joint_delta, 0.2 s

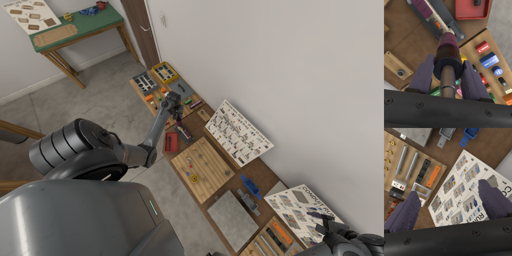R joints 19 10 9 93 16 -114 21, 510 -392 389, 0 0 -100, 74 67 0, 94. L joints 4 2 38 88 -15 -92 20, 383 486 227, 0 0 -100, -68 73 0, 44. Torso joints 746. Base. Camera 195 48 1053, 24 33 -91, 81 -59 0

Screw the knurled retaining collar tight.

L509503526490378499331490 B500500500
